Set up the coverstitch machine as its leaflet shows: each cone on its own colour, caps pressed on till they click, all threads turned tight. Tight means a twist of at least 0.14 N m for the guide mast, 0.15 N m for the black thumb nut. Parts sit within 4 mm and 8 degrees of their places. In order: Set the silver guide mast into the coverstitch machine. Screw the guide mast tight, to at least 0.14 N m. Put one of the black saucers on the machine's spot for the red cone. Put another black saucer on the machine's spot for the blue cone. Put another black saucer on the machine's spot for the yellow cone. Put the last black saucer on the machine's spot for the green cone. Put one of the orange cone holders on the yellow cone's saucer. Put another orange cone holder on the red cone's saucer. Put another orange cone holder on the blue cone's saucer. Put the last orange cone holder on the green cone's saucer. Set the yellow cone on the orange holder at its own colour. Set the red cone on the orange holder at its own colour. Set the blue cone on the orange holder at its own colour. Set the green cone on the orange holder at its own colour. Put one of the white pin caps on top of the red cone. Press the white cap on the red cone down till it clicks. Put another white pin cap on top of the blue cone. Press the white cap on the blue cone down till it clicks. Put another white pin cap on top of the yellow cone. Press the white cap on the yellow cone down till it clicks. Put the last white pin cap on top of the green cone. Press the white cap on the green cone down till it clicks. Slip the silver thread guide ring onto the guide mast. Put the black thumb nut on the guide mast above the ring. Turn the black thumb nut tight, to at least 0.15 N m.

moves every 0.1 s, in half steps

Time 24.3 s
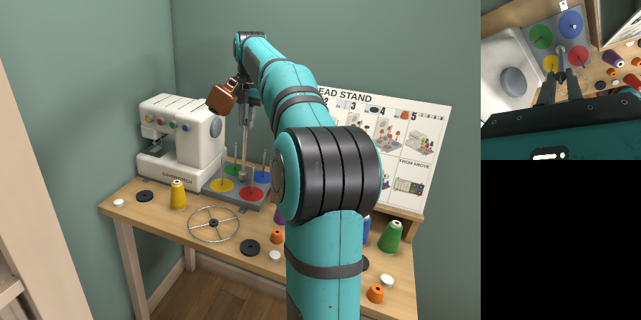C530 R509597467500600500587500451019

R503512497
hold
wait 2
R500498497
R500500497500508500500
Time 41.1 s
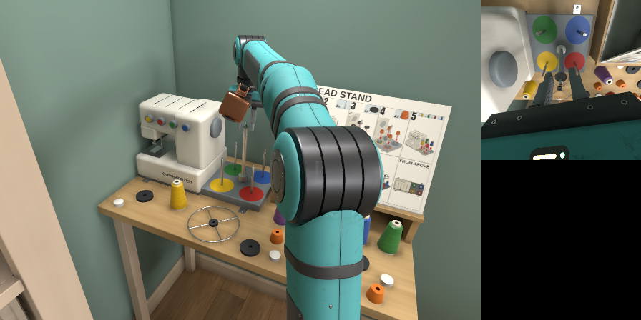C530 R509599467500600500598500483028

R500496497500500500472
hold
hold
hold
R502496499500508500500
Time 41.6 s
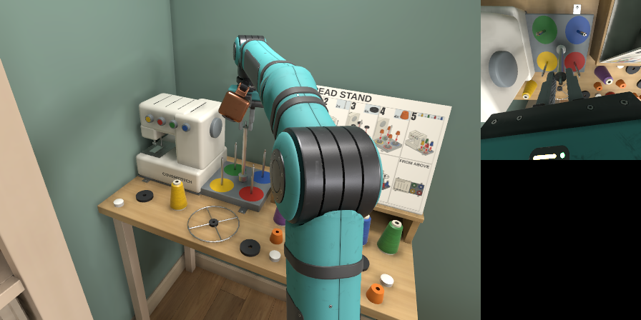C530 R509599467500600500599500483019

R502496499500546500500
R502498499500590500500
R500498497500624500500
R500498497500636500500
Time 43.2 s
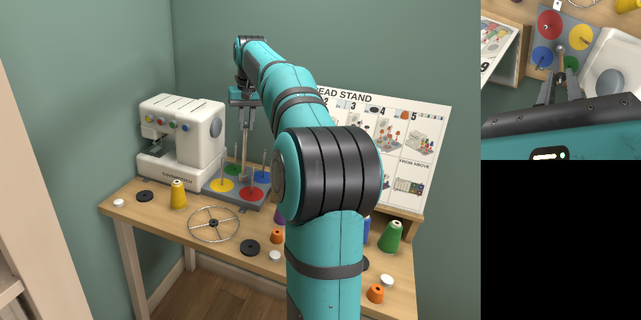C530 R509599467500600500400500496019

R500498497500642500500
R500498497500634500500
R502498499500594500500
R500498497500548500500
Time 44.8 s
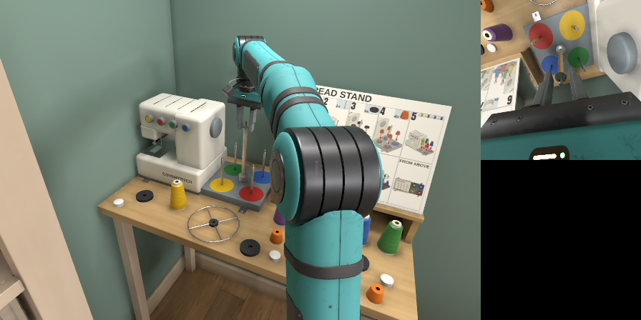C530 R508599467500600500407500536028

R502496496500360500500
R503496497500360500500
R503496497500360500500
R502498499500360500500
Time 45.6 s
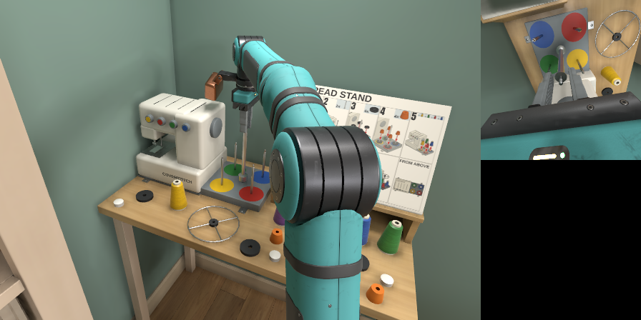C530 R509599467500600500473500404028

R502496496501360502500
R502496499500360500500
R502496499500360500500
R502498499500360500500
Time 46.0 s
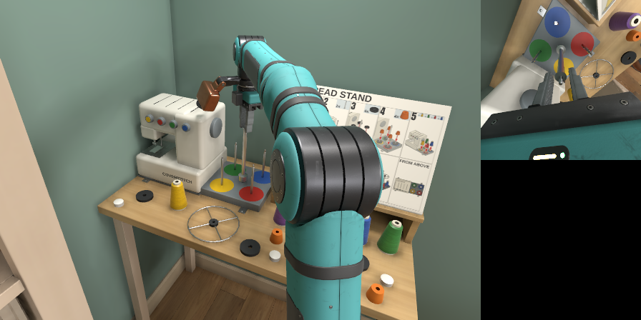C530 R509599467500600500553500415028

R502498496500360500500
R502496496500368500500
R500496497499406498500
hold
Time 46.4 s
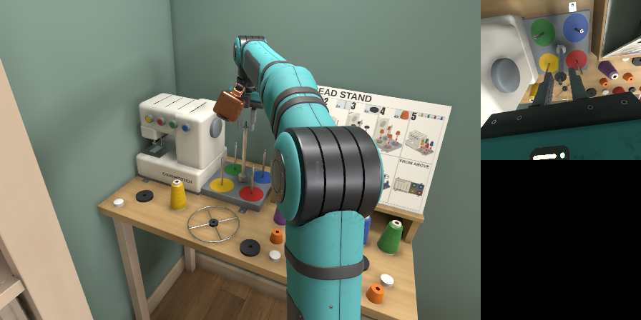C530 R509599467499600500597501476028

R502496499500484500500
hold
hold
R500498497500502500472
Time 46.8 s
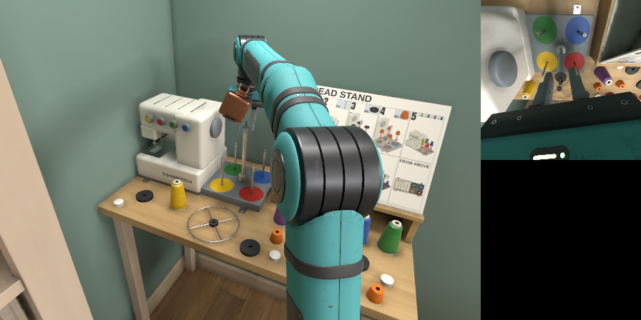C530 R509599467499600500599500483028

R500498497
hold
hold
R500498497500508500500
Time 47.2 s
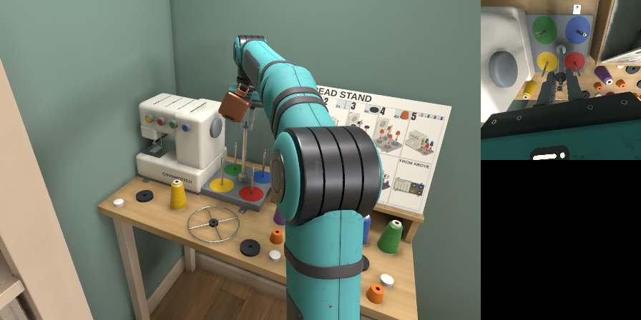C530 R509599467500600500598500483019

R500498497500546500500
R500498497500590500500
R502498496500624500500
R502498496500636500500
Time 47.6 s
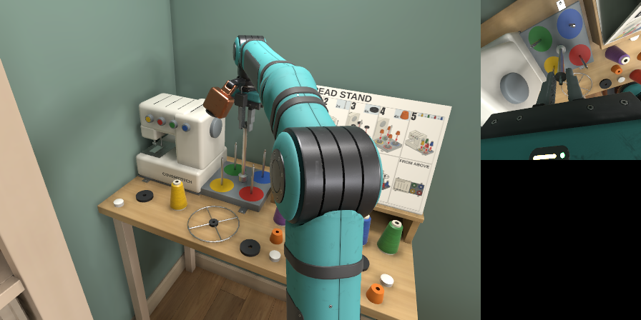C530 R509599467500600500577500436019

R500498497500640500500
R500498497500640500500
R500498497500640500500
R500498497500640500500
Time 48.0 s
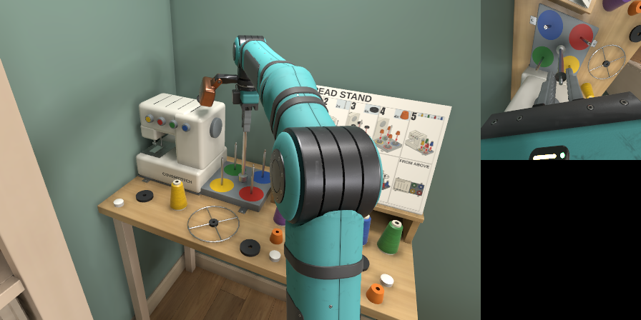C530 R509599467500600500504500400019

R500498497500640500500
R500498497500640500500
R500498497500640500500
R500498497500640500500
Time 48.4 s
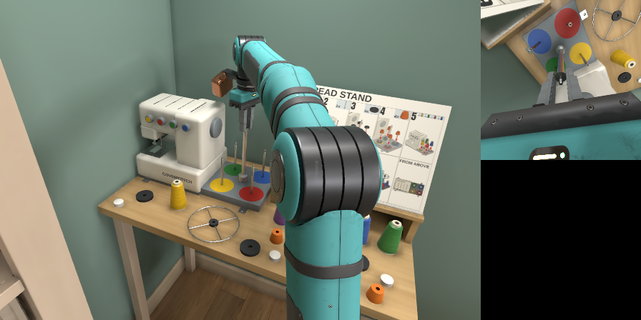C530 R509599467500600500428500430019

R502498499500640500500
R502498499500640500500
R502498499500640500500
R500498497500640500500
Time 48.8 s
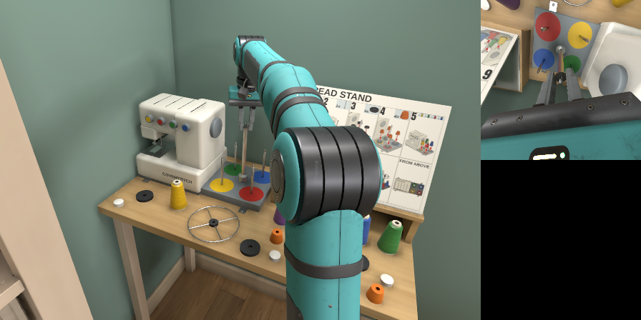C530 R509599467500600500400500506019

R500498497502640499500
R500498497502632499500
R502498499500594500500
R502498499500550500500
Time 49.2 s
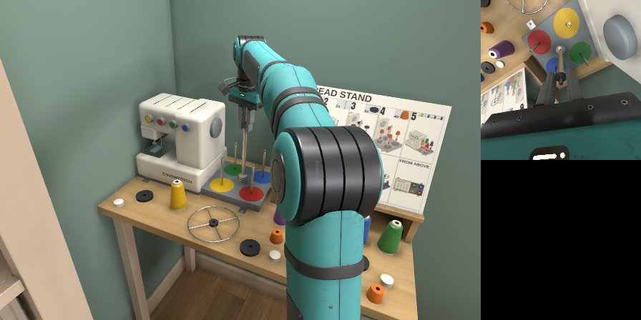C530 R509599467500600500427500569019

hold
hold
hold
R500498497500500500510
R500498497500500500509
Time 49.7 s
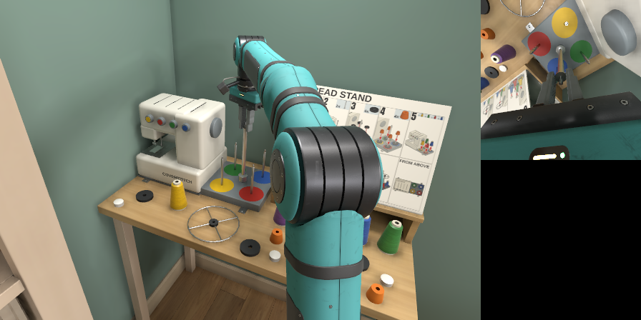C530 R508599467500600500430500571027

hold
hold
R503496497500492500500
R503496497500454500500
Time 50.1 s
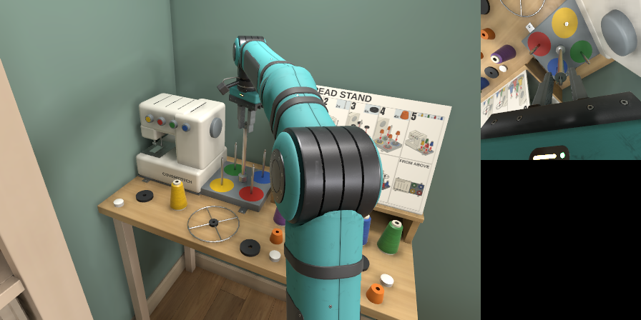C530 R508599467500600500429500571028

R503496497500408500500
R500496497500376500500
R500496497500362500500
R500498497500360500500
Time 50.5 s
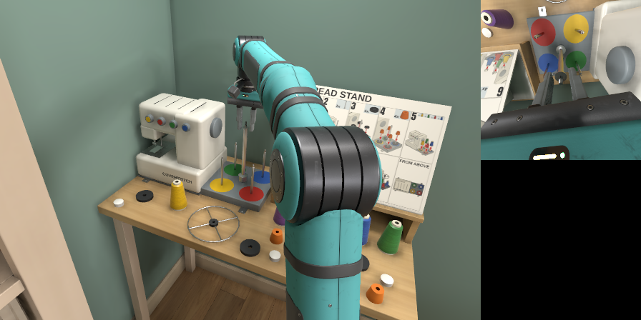C530 R509599467500600500401500517028

R502498496501360502500
R502496496501360502500
R502496496501360502500
R502496499500360500500
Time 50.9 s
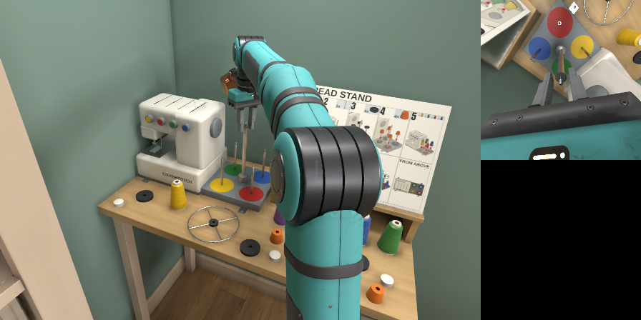C530 R509599467500600500422500438028

R502498499500360500500
R502496499500360500500
R500496497500360500500
R500496497500360500500
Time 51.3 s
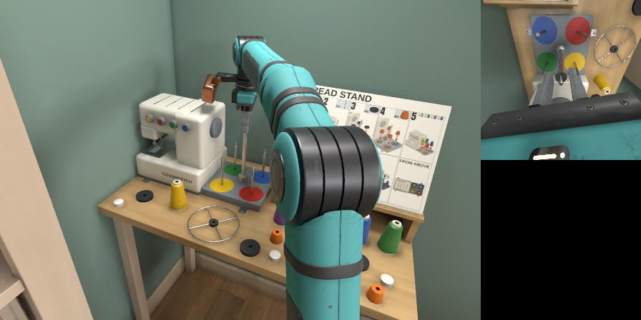C530 R509599467500600500494500400028

R500498497498360501500
R502498499498360501500
R502496499498360501500
R502496499500360500500
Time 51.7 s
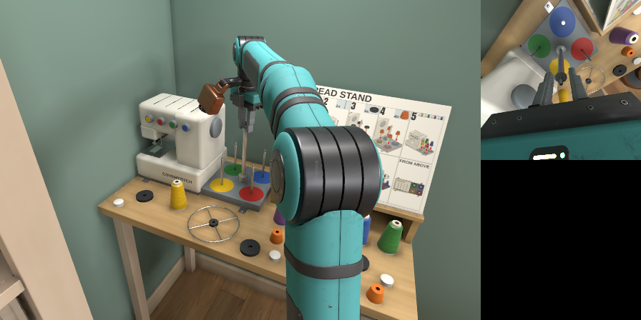C530 R509599467500600500570500428028

R502496496500368500500
R502496496500406500500
hold
R500498497500484500500
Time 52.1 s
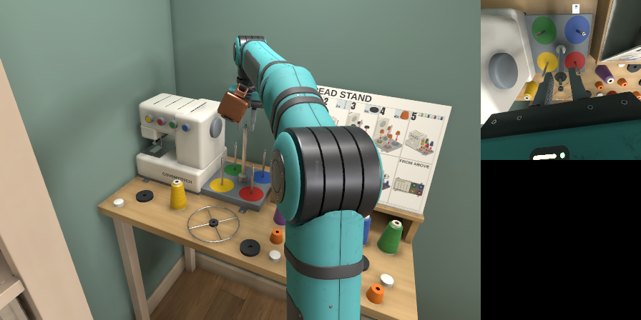C530 R509599467500600500598500482028

R500498497
hold
R502496499500502500472
hold
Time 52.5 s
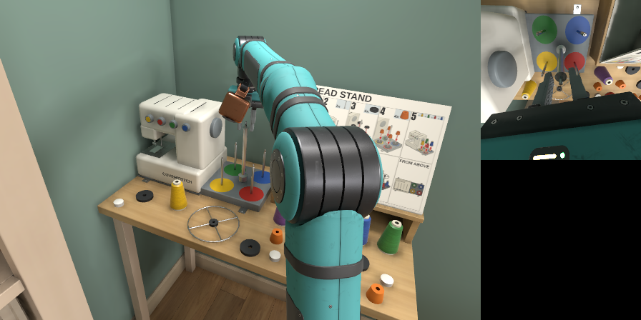C530 R509599467500600500599500483028

hold
hold
R500496497500508500500
R500496497500546500500
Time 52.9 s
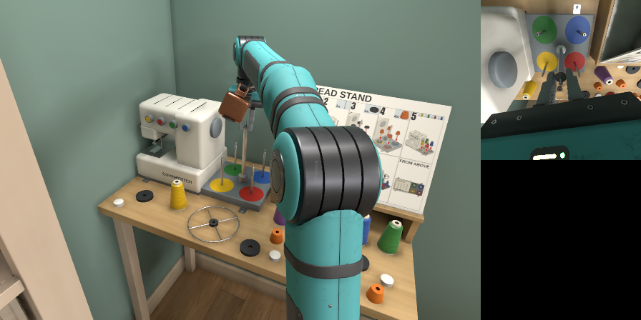C530 R509599467500600500598500482019

R500498497500590500500
R502498496500624500500
R502498496500636500500
R502498496500640500500
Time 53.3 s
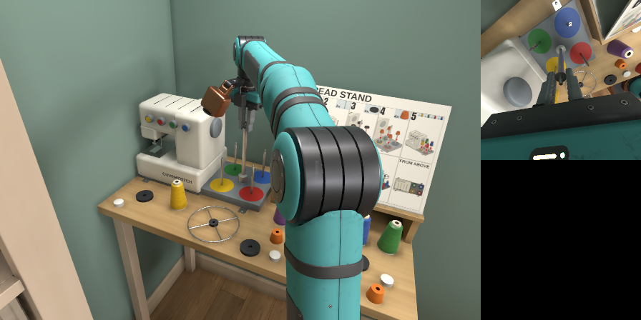C530 R509599467500600500570500428019

R502498499500640500500
R502498499500640500500
R500498497500640500500
R500498497500640500500
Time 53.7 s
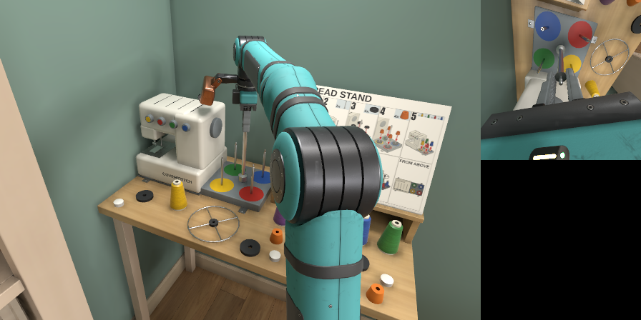C530 R509599467500600500493500400019

R500498497500640500500
R500498497500640500500
R500498497500640500500
R500498497500640500500
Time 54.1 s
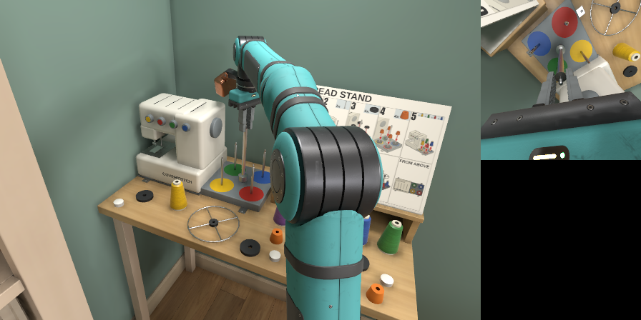C530 R509599467500600500422500438019

R500498497500640500500
R502498499500640500500
R502498499500640500500
R502498499500640500500
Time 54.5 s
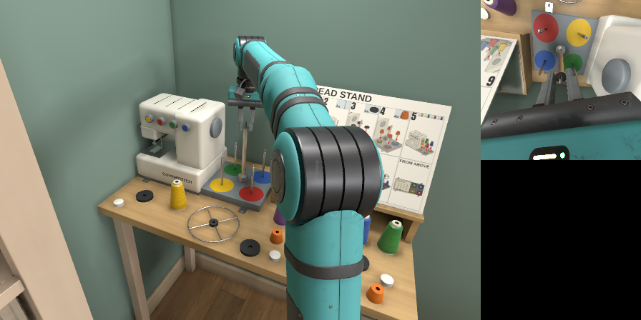C530 R509599467500600500401500517019

R500498497500632500500
R500498497500594500500
R500498497499550498500
hold
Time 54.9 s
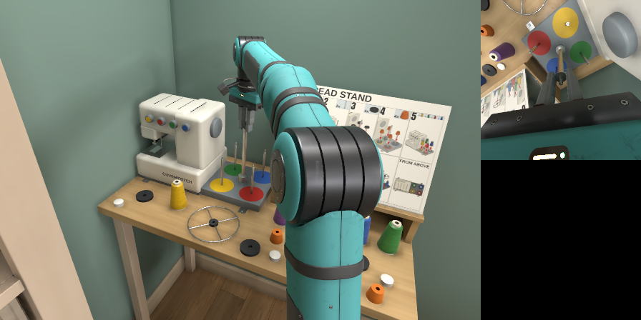C530 R508599467500600500429500570019

hold
R503498497500500500500
hold
hold
R500498497500500500510
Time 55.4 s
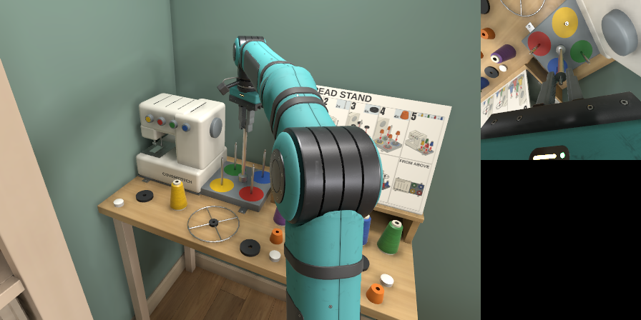C530 R509599467500600500430500571022

R500498497500500500509
R500496497500492500500
R500496497500454500500
R502496496500408500500
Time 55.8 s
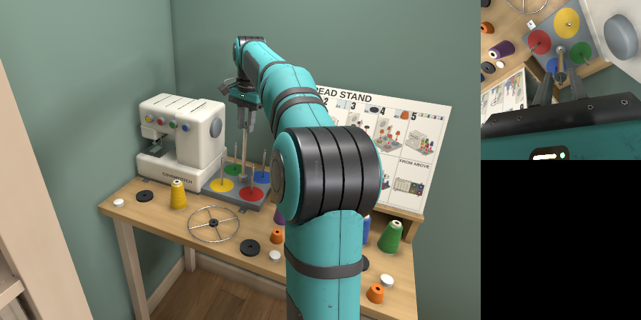C530 R508599467500600500421500561028

R500496497500376500500
R503496497500364500500
R502496499501360502500
R503496497501360502500
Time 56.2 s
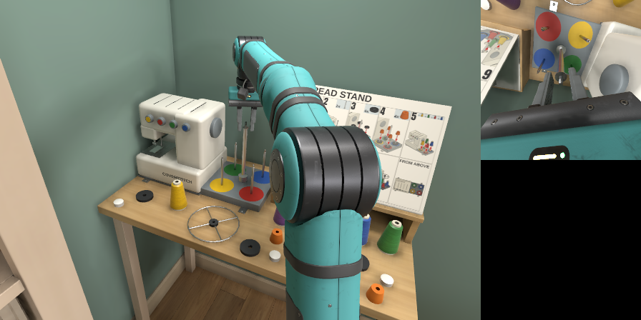C530 R509599467500600500401500485028

R500496497501360502500
R500496497500360500500
R500498497500360500500
R500498497500360500500
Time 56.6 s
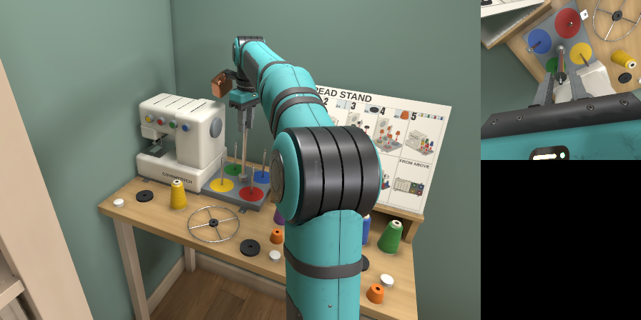C530 R508599467500600500445500417028

R502496496500360500500
R503496497500360500500
R502496499498360501500
R502498499498360501500
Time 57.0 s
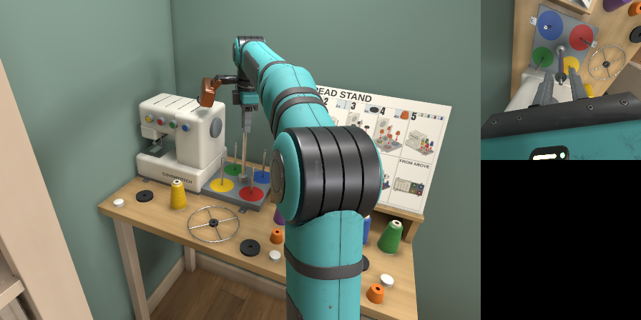C530 R509599467500600500525500403028

R500498497498360501500
R500496497500360500500
R500496497500360500500
R502496499500368500500
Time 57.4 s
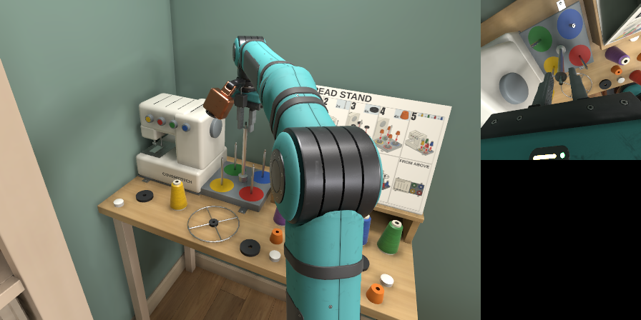C530 R508599467500600500588500453028

R502498499500406500500
R503496497500450500500
hold
hold
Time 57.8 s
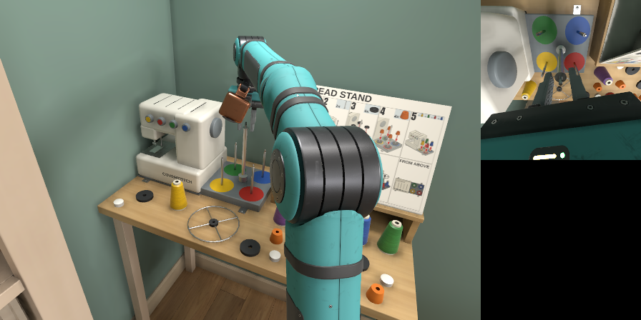C530 R509599467500600500599500483028

R500496497
R500498497500502500472
hold
hold
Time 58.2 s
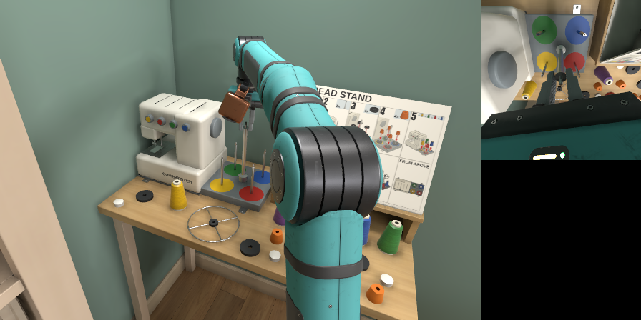C530 R509599467500600500599500483019

hold
R500496497500506500500
R500496497500544500500
R500498497500586500500
R502498496500618500500
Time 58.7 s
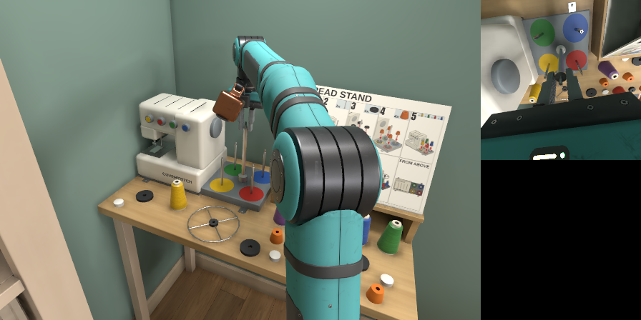C530 R509599467500600500593500462019

R502498496500628500500
R500498497500632500500
R500498497500632500500
R500498497500632500500
